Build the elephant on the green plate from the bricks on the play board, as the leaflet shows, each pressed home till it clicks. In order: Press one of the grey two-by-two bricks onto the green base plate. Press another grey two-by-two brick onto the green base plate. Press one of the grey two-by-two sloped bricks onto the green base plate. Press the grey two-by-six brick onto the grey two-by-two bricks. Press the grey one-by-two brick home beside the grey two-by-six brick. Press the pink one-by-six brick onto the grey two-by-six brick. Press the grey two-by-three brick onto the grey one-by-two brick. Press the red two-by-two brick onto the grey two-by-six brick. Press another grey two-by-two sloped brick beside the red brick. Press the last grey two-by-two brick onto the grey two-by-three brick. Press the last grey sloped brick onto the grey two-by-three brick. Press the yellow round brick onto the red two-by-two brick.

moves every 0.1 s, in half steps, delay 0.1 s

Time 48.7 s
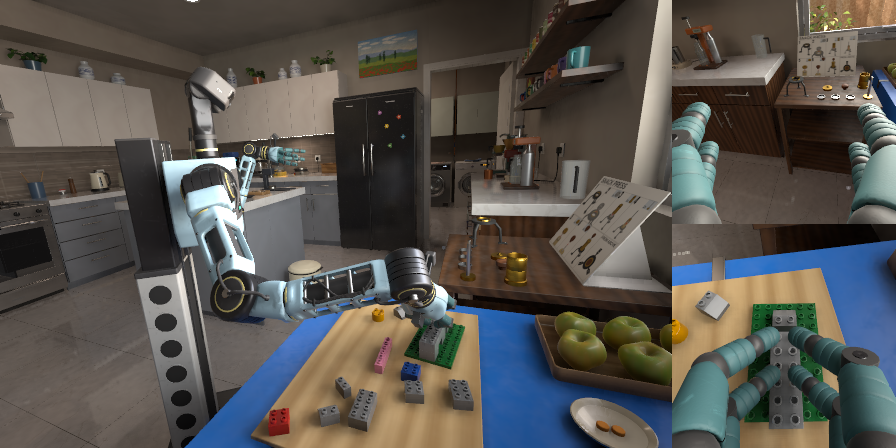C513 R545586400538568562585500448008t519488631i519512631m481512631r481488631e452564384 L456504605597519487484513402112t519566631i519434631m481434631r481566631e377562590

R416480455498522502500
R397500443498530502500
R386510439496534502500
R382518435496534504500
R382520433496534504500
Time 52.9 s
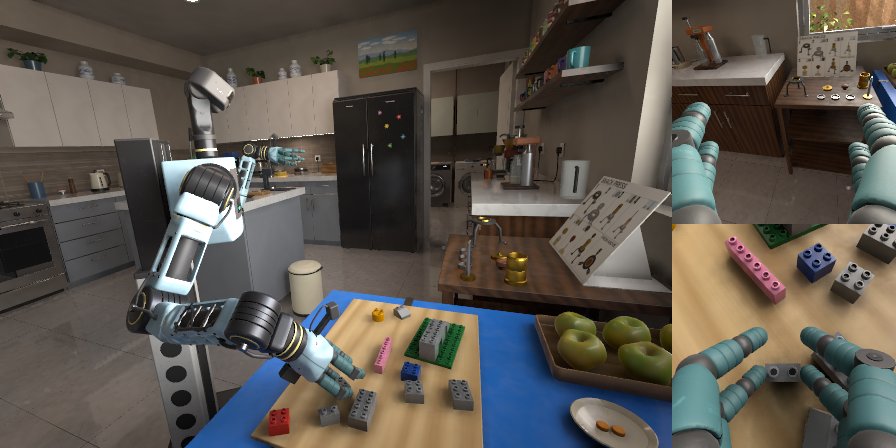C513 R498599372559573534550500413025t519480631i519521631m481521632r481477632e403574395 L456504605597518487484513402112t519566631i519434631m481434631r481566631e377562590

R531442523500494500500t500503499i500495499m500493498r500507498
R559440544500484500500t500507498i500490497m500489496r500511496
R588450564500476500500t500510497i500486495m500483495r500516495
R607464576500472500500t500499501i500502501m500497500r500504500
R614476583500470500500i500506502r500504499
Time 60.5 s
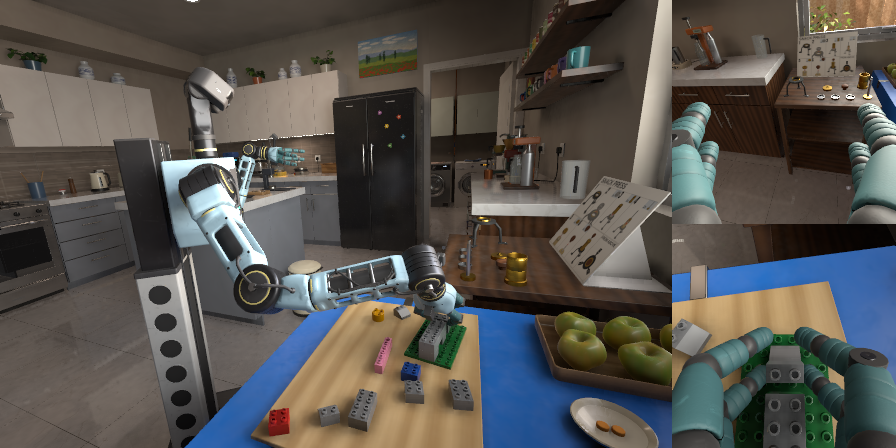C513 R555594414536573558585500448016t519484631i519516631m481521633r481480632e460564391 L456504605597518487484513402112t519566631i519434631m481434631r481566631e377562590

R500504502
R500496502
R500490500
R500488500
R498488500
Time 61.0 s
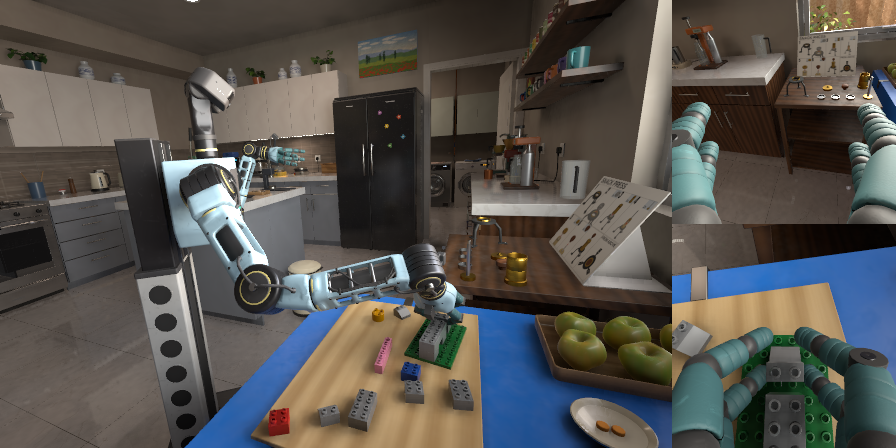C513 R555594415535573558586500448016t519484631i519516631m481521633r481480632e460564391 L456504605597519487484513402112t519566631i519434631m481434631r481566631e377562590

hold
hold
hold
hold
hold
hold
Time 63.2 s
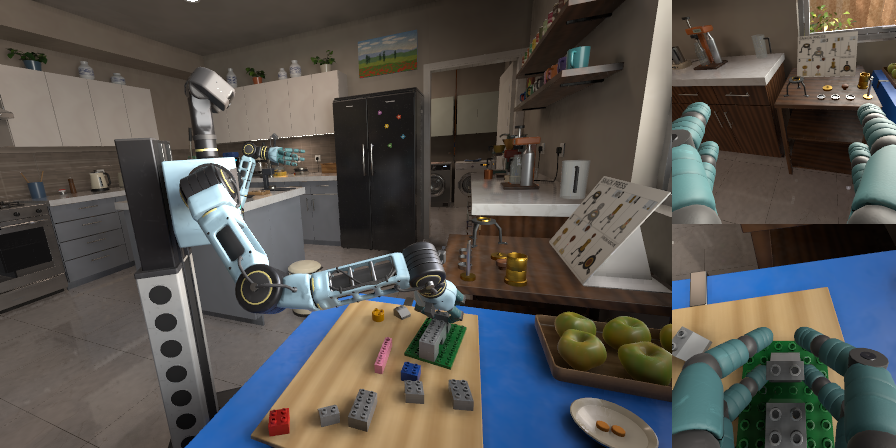C513 R556594416536573558585500447016t519484631i519516631m481521633r481480632e461564391 L456504605597518487484513402112t519566631i519434631m481434631r481566631e377562590

hold
hold
R498506498
R498498498
R498492498
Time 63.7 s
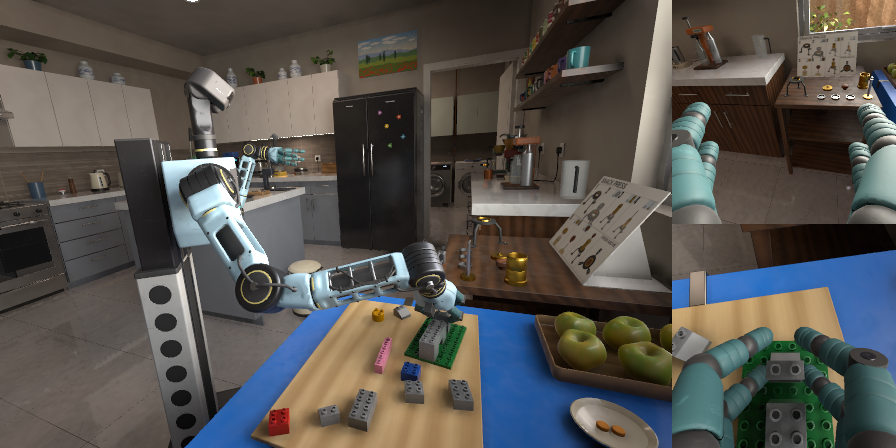C513 R556594416536573558585499447016t519484631i519516631m481521633r481480632e461564391 L456504605597518487484513402112t519566631i519434631m481434631r481566631e377562590

R498488498
R498488498
hold
hold
hold
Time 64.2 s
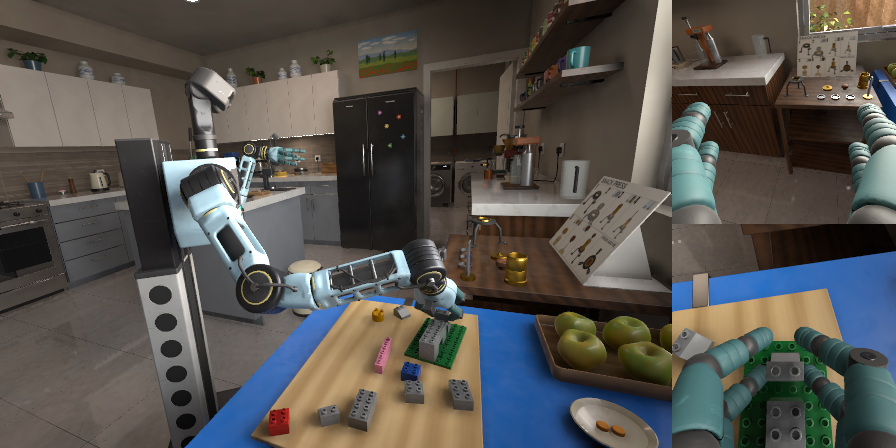C513 R556592416536573558585500447016t519484631i519516631m481521633r481480632e461564391 L456504605597519487484513402112t519566631i519434631m481434631r481566631e377562590

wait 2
R500500500
R500502500
R498506500
R498508500
R498510500
R498510500
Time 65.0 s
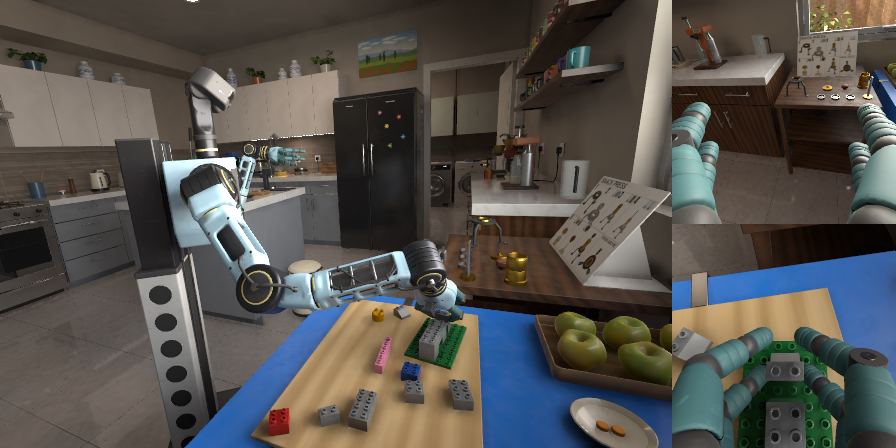C513 R556593416536573558585500447016t519484631i519516631m481521633r481480632e461564391 L456504605597519487484513402112t519566631i519434631m481434631r481566631e377562590

R498512500
R498514500
R500516500
R500516500
hold
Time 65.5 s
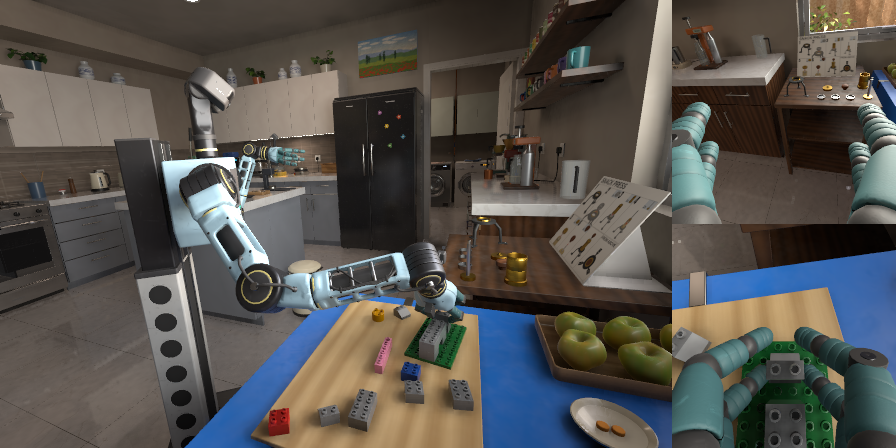C513 R556594416536573558585499447016t519484631i519516631m481521633r481480632e461564391 L456504605597518487484513402112t519566631i519434631m481434631r481566631e377562590

hold
hold
R498506498
R498498498
R498492498
R498488498
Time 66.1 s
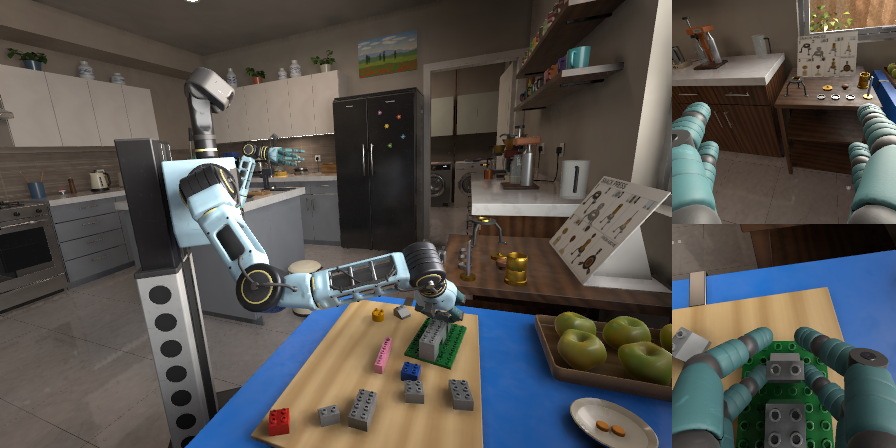C513 R556594416536573558585500447016t519484631i519516631m481521633r481480632e461564391 L456504605597519487484513402112t519566631i519434631m481434631r481566631e377562590

R498488498
hold
hold
hold
hold
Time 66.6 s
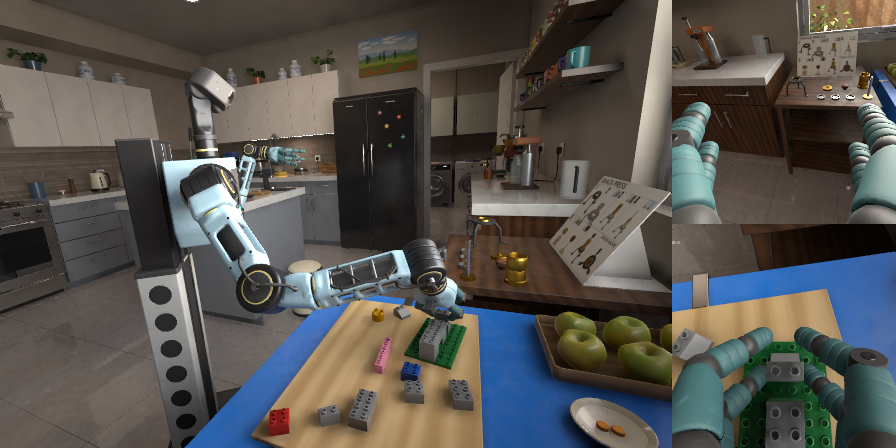C513 R556592416536573558585500447016t519484631i519516631m481521633r481480632e461564391 L456504605597519487484513402112t519566631i519434631m481434631r481566631e377562590

R500498500491498505500
R500498502481498512500
R500498502481498512500
hold
hold
hold
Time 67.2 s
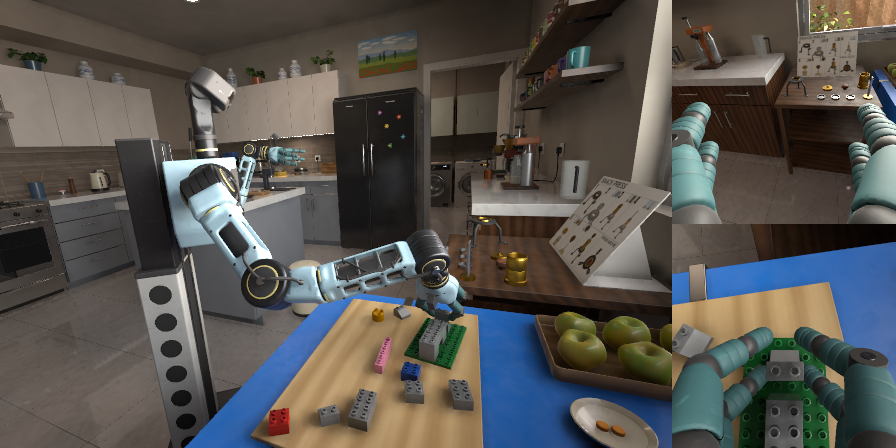C513 R556592416531580552586500448016t519484631i519516631m481521633r481480632e464561391 L456504605597519487484513402112t519566631i519434631m481434631r481566631e377562590

hold
R496500498500502500500
hold
R496504498
R498506500
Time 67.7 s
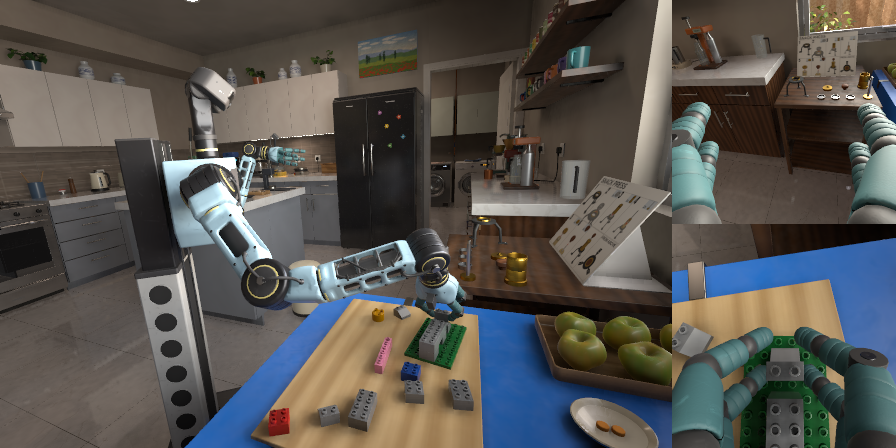C513 R556592416531580551585500448016t519484631i519516631m481521633r481480632e464561391 L456504605597519487484513402112t519566631i519434631m481434631r481566631e377562590

R498508500
R498508500
R500510500
R500510500
R500512502
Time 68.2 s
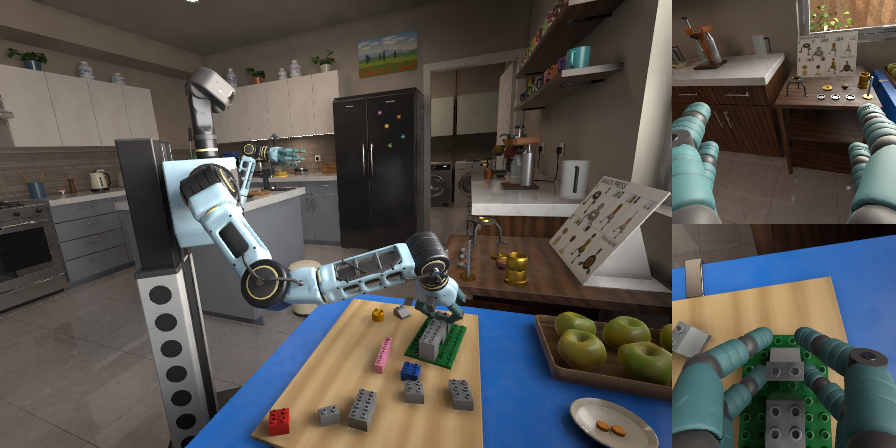C513 R556594416531580551585500448016t519484631i519516631m481521633r481480632e463562391 L456504605597519487484513402112t519566631i519434631m481434631r481566631e377562590

R500514502
hold
hold
hold
R500504500t500488500i500512500m500470482r500529483
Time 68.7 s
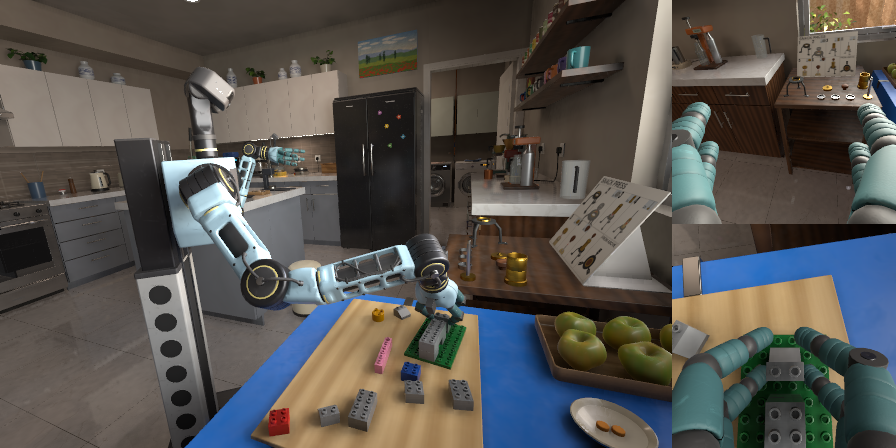C513 R556595416531580551585500448016t519484631i519516631m481521633r481480632e463562391 L456504605597518487484513402112t519566631i519434631m481434631r481566631e377562590

R498500500t500476500i500524500m500482489r500516490
Rm500486490r500513491
R498498498m500489493r500509493
R498496498m500492494r500506495
Rm500495497r500503497
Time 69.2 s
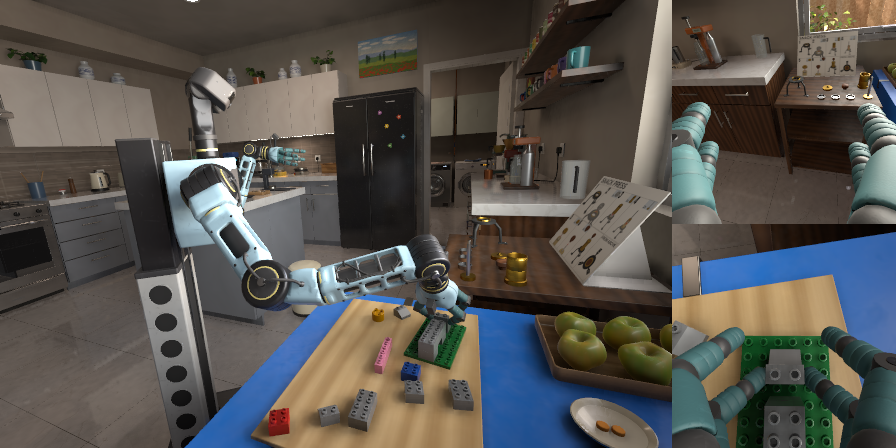C513 R556595416531580551585500448061t519461631i519538631m481522629r481479628e463562391 L456504605597519487484513402112t519566631i519434631m481434631r481566631e377562590

Rm500498499r500500499
Rm500502500r500497501
Rm500505501r500494502
Rm500508502r500491502
Rm500513503r500488503
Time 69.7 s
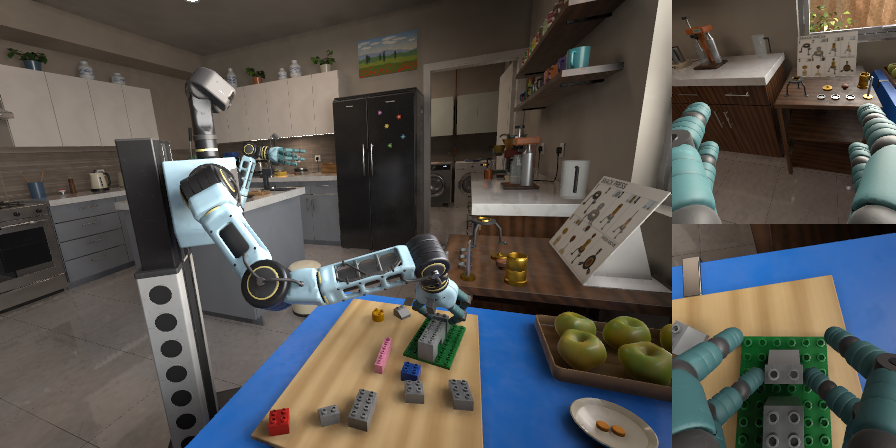C513 R556595416531580551585500448063t519460631i519540631m481525628r481474629e463562391 L456504605597519487484513402112t519566631i519434631m481434631r481566631e377562590

Rm500513503r500488502
Rm500510502r500491502
Rm500506501
Rr500497500
Rm500502500
hold
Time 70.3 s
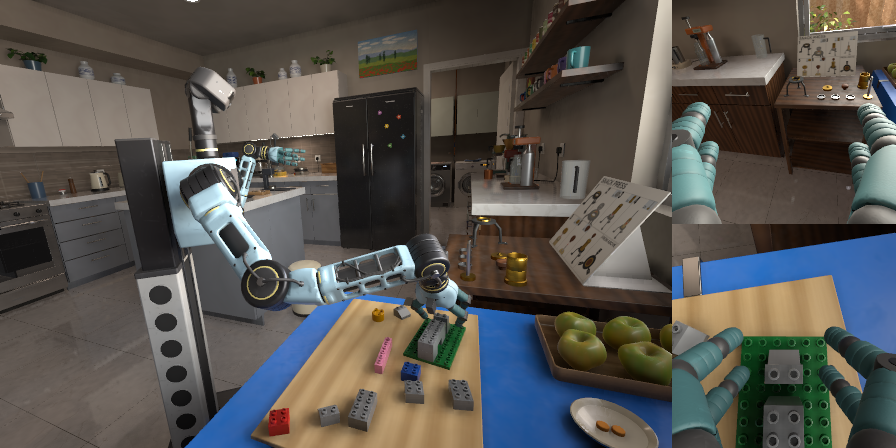C513 R556595416531580551585500448063t519460631i519540631m481539631r481461631e463562391 L456504605597519487484513402112t519566631i519434631m481434631r481566631e377562590

hold
R494472497
R485446492t500506500i500494500m500494500r500506500
R459438477504496498500t500512500i500488500m500488500r500512500
R427448462507490495500t500512500i500488500r500512500
R401470445509486495500t500512500i500488500m500488500r500512500
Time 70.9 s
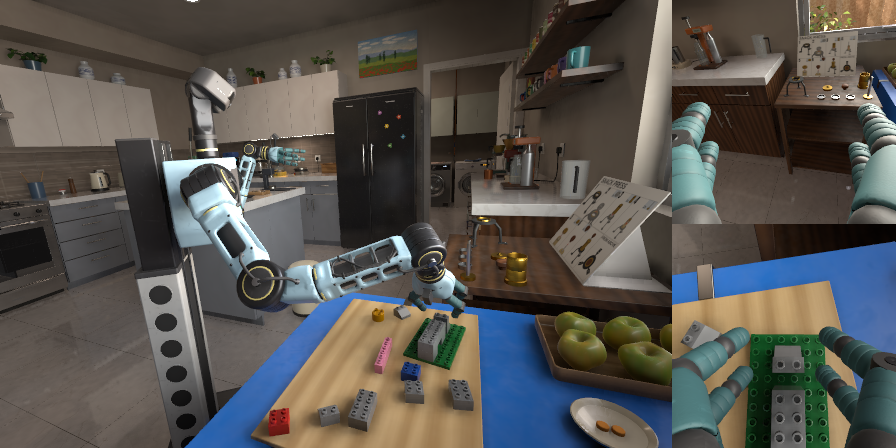C513 R553588414531580552585500448049t519468631i519533631m481533631r481467631e462561389 L456504605597519487484513402112t519566631i519434631m481434631r481566631e377562590

R386490439511482495500t500503499i500495499m500495499r500505499
R380504435511482495500t500513496i500480494m500480494r500520494
R382510435511482495500t500504499i500495499m500494499r500505499
R390516438511482495500t500514496i500480493m500480493r500520493
R403520445510484497500t500496502i500504502m500503502r500496502
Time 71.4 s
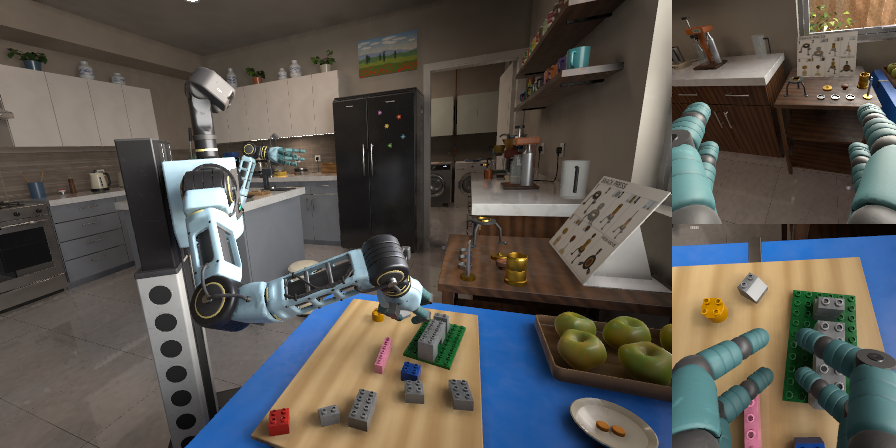C513 R531586402529574561590499457020t519481629i519517629m481517629r481483629e444565381 L456504605597519487484513402112t519566631i519434631m481434631r481566631e377562590

R425530458508488499500t500506499i500490497m500490497r500511497
R448536472506492499500t500494503i500510504m500510504r500490504
R470530485
hold
R494508497
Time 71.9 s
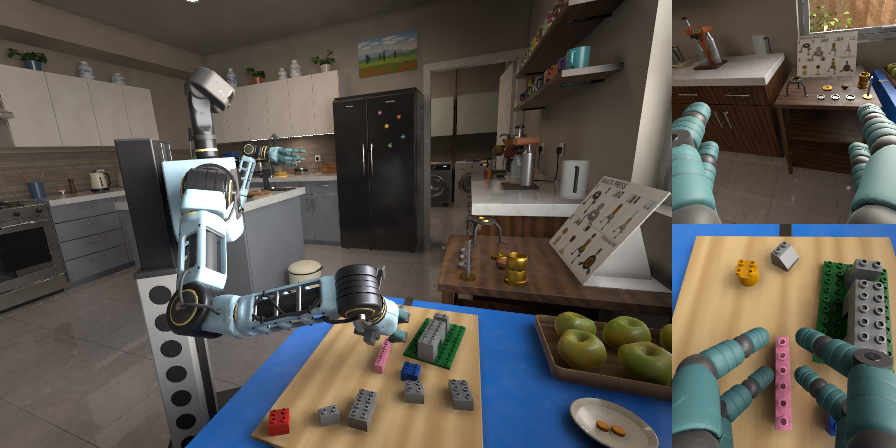C513 R519592396526570566593500463022t519480631i519518630m481518630r481481630e433568381 L456504605597519487484513402112t519566631i519434631m481434631r481566631e377562590

Rt500499500
hold
hold
R498514500
R498528498t500505500i500495500m500495500r500505500
R498538498
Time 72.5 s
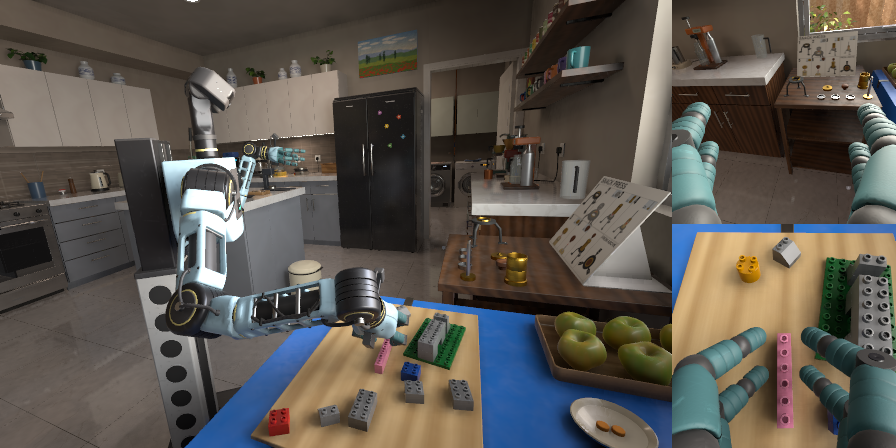C513 R519593395526570566593500464027t519479631i519521631m481521631r481479631e432568381 L456504605597519487484513402112t519566631i519434631m481434631r481566631e377562590

R498538498498498500500t500505500m500495500
R498528500t500502500i500498500m500498500
Rt500508497i500489496m500488496r500511496
R498506500500500500500t500502500i500498500m500498500r500503500
Rt500508497i500489496m500488495r500511496
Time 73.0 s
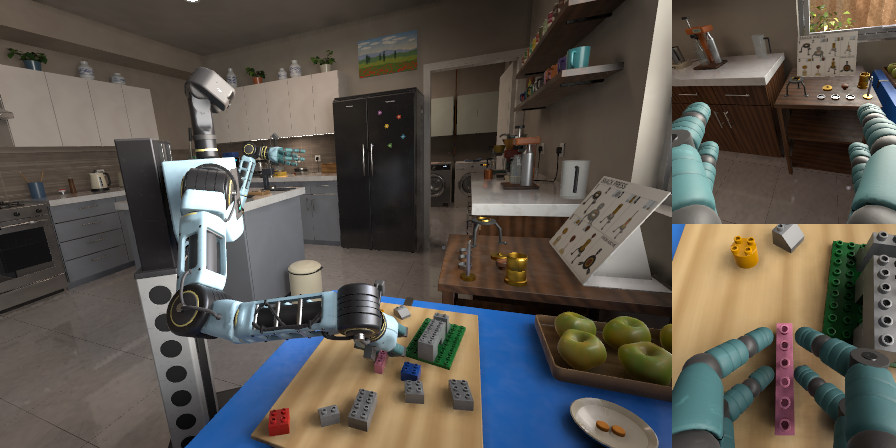C513 R519599395525571566593500464014t519485631i519515630m481515631r481485630e432569382 L456504605597519487484513402112t519566631i519434631m481434631r481566631e377562590

Rt500512494i500482491m500478489r500521490
Rt500498501i500503502m500500501r500500501
hold
Ri500509504m500501501
R500494500
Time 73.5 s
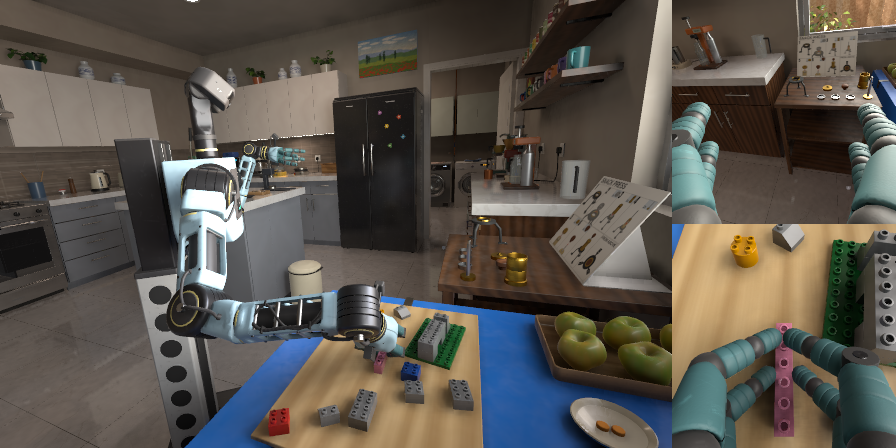C513 R518599395525571566593500464004t519489630i519509629m481515631r481485631e432569382 L456504605597519487484513402112t519566631i519434631m481434631r481566631e377562590

R504472502500502500500
R510448503500506500500
R515444504500518500500
R517452506500532500500i500499500m500498499r500503499
R519464506500544500500t500504499i500494498m500492497r500508497
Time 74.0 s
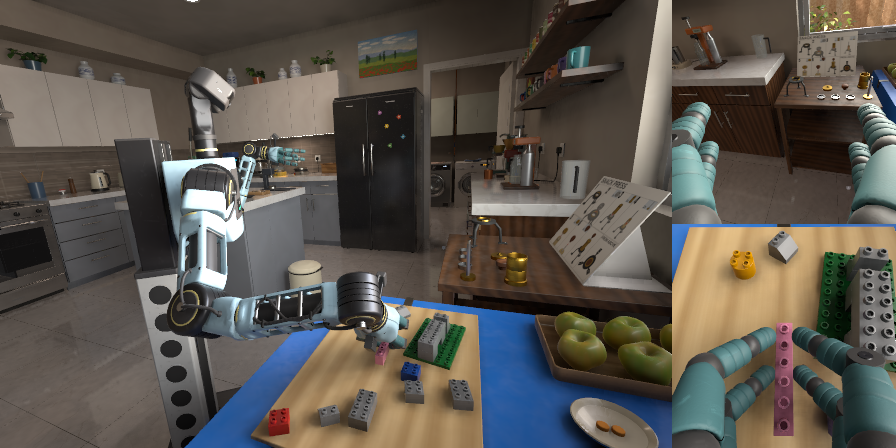C513 R520594395528571565592500461012t519486631i519514631m481515632r481485632e433568381 L456504605597519487484513402112t519566631i519434631m481434631r481566631e377562590

R523472507502548498500t500508497i500487495m500486494r500514494
R525476507502552498500t500512495i500481492m500480491r500520491
R527480507502552498500t500498501i500503501m500499500r500501500
R529482509502552500500i500508503
R529482509500552500500t500496502i500505503
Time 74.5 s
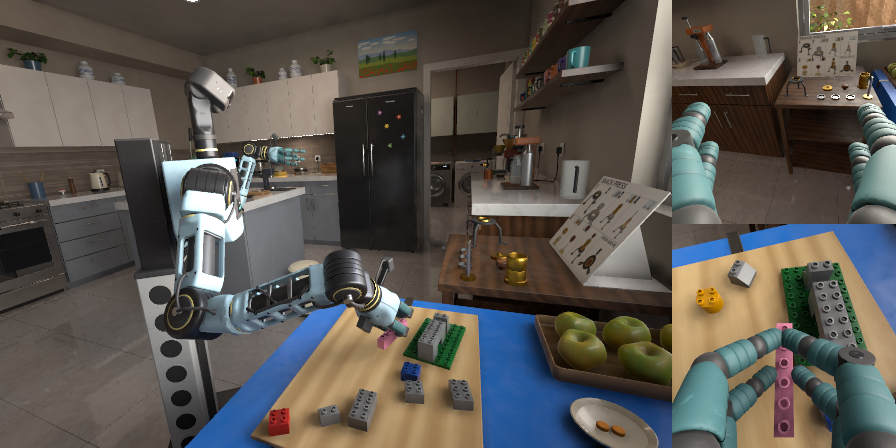C513 R525588397547571553575500434000t519492629i519505628m481513631r481486631e429572385 L456504605597519487484513402112t519566631i519434631m481434631r481566631e377562590

R529484509500552500500t500502499i500496499m500493497r500507497
R529484509500554498500t500509496i500485494m500484493r500516493
R531486510500554498500t500514493i500478488m500476488r500524488
R531486510500554498500i500482490
R531488510500552498500t500505498i500492496m500485494r500515494
